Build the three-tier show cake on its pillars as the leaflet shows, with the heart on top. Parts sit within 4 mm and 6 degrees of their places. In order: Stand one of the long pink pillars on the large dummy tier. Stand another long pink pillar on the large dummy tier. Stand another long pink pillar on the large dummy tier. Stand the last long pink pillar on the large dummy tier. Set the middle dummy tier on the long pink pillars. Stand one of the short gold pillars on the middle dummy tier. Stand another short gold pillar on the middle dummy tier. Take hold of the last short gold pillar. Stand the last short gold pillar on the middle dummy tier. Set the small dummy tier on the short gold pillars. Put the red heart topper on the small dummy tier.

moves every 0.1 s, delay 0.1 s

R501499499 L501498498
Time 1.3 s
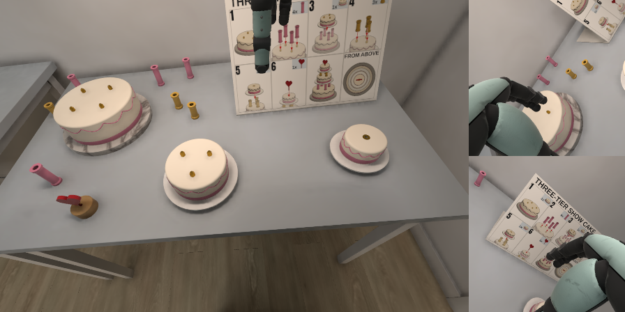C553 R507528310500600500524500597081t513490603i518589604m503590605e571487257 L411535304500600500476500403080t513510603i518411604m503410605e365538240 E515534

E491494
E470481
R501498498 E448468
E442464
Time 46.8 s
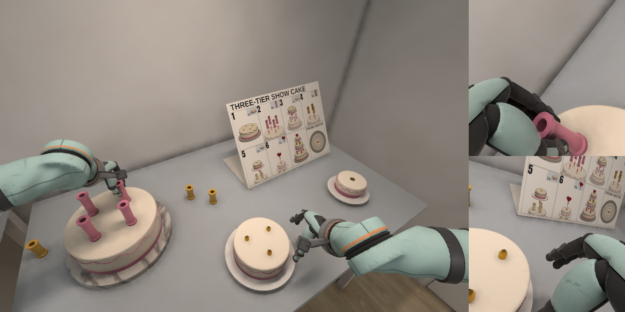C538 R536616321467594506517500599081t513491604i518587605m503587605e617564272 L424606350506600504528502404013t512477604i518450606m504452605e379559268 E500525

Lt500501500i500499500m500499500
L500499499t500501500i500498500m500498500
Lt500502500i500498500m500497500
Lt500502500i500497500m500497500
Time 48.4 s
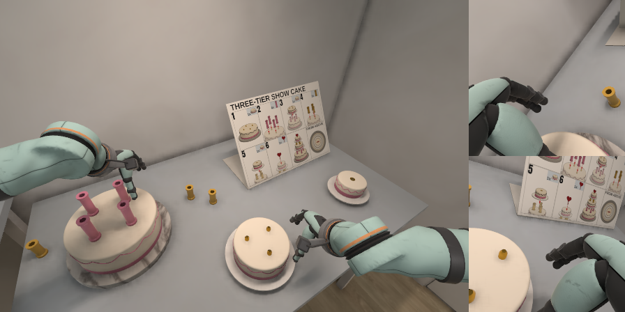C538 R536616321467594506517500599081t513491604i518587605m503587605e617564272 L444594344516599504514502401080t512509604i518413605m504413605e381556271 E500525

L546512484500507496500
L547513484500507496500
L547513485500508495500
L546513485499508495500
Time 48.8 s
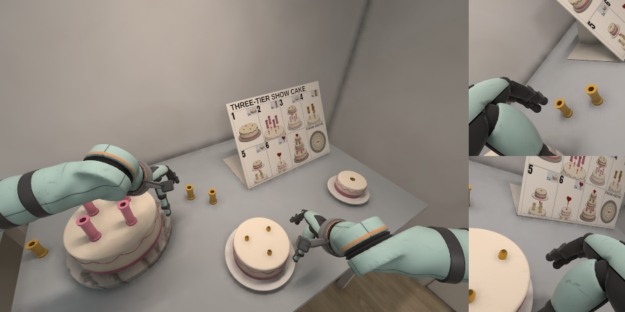C538 R536616321467594506517500599081t513491604i518587605m503587605e617564272 L465600338522597502504502400080t512509604i518413605m504412605e388562278 E500525

L545513485499507496500
L546512485500507496500
L545514485500507495500
L541517486499507495500
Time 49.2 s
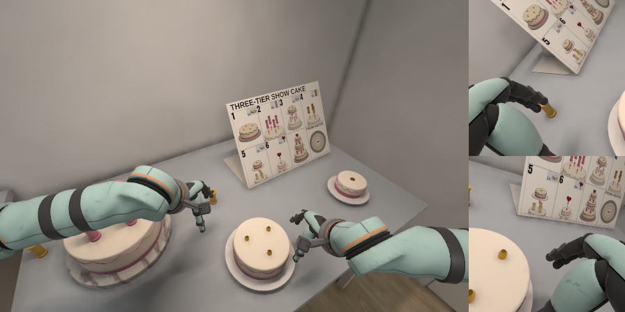C538 R536616321467594506517500599081t513491604i518587605m503587605e617564272 L485607331528596499492501400080t512509604i518413605m504412605e399571285 E500525

L534519489499506496500
L520518493499505496500
L507515496500504497500
L501508498
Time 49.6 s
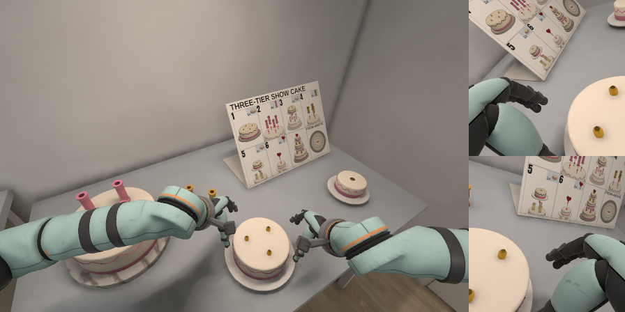C538 R536616321466594506517500599081t513491604i518587605m503587605e617564272 L498615327533594494484500401080t512509604i518413605m504412605e407580287 E500525

hold
hold
R499508499 L500507499
R497517500 L501516498
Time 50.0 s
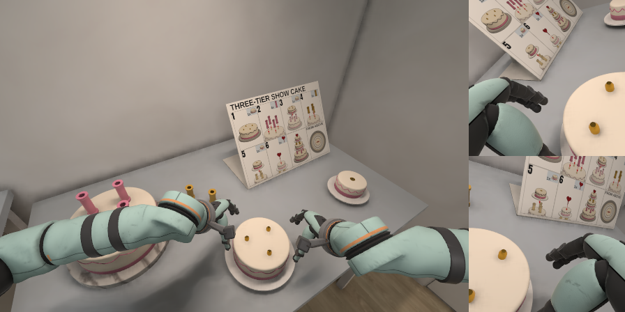C538 R536617321466594506517500599081t513491604i518587605m503587605e617564272 L498617327534594495483500401080t512509604i518413605m504412605e407582286 E500525

R495522501500501501500 L503521498
R493522500 L504522498500500500500
R493519500500500500500 L506519498
R493515500 L506515497
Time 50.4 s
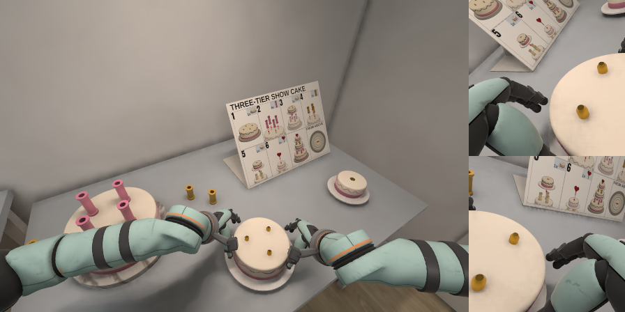C538 R534627321466594506518500598081t513491604i518587605m503587605e615571273 L500627327534594494483500401080t512509604i518413605m504412605e409587284 E500525

R495508500 L503507498500500500500
L501501499
hold
L500498499
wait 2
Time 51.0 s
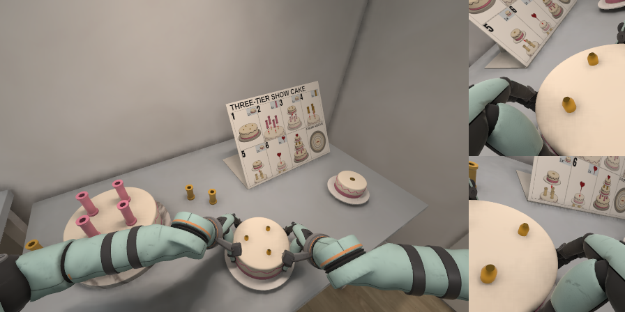C538 R532630321466594506518500598081t513491604i518587605m503587605e613575274 L501630327534594494483500401080t512509604i518413605m504412605e411590284 E500525

hold
R499498499
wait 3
R499499499 L500499499
R498499500 L501499499
R497498500 L502499498
R497498499 L502498498
L502498499
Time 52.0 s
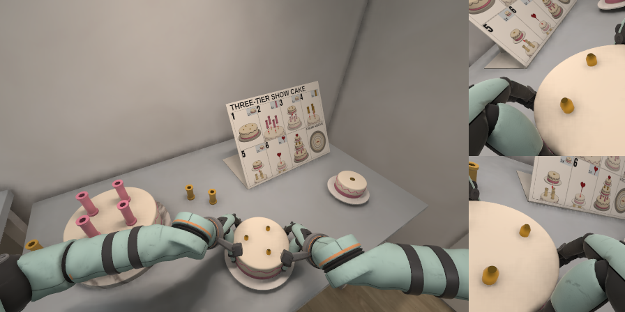C538 R531630322466594506518500598081t512491603i517587605m503587605e613575274 L502630327534594494483500401080t512509603i517412605m504412605e411590284 E500525

R498499499i501500500 Lt502499501
Li501501501
R497498499t502502501 L502499498t504499501
R497495499t503502501i502499501 L502495498t504498501
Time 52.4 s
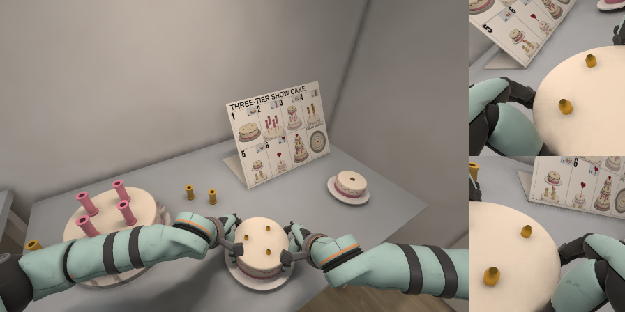C538 R531630322466594506518500598081t511490603i517588605m503587605e612575274 L502630327534594494483500401080t511510603i517411604m504412605e411590284 E500525

R498489499 L501489498t503495502m500501500
R498485499t505504501 L501485498t502490503i501506502m500503500
R498485499 L502485498t502486503i501508502m500505500
R498488499i502498501 L502488499t502488503i501507502m500503500
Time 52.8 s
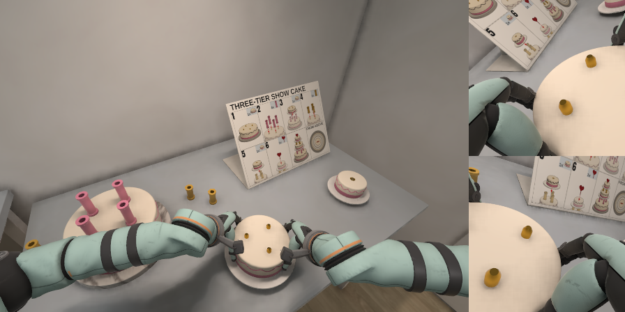C538 R531627321466594506518500598081t511490603i517588605m503587605e613573274 L502627326534594494483500401080t510509603i517412604m504414605e411589284 E500525

Rt505503501 Lt504494502i501504502m500500501
R497497499t505503501 Lt504498501i501503501m500498500
Lt505499501i501503501m500498500
Ri503496501 Lt505498501i501502501m500498500
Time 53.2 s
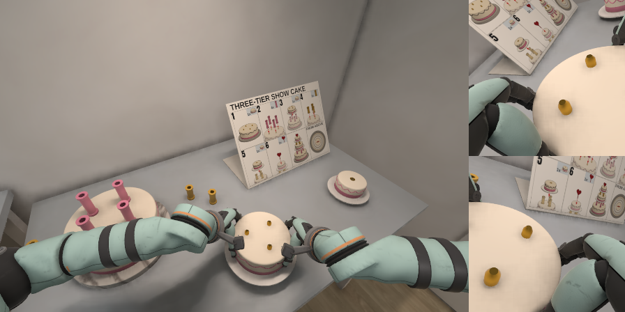C538 R531625322466594506518500598081t511491603i517589604m503587605e613572275 L502624327534594494483500401080t509508604i516412604m504415606e411587285 E500525

R498491499t502505502i501500500m500494500 L502491497t505496502m500499500
R498480499 L502480497t505495502
R497468499499500500500t502504501m500494500 L501468498499500501500t504495502i501503501
R497459501497499500500t503503501m500494500 L500460499497499501500t503495502
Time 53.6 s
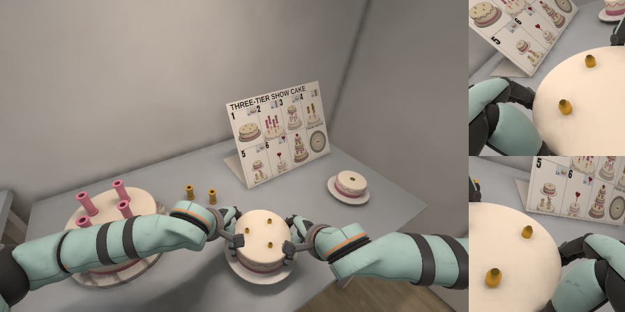C538 R531621321466594506518500598081t510491604i517590604m503582605e613570275 L502621326534594494483500401080t510509604i516411604m504414606e411586286 E500525

R495455504496498501500t503506502i501493503m500499501 L498455501496498501500
R493455507495498501500t503507502i501492502 L496454504494498501500i502503501
R491455509494497501500m500501500 L494455506494498501500
R489454510494497500500 L493455508494498501500
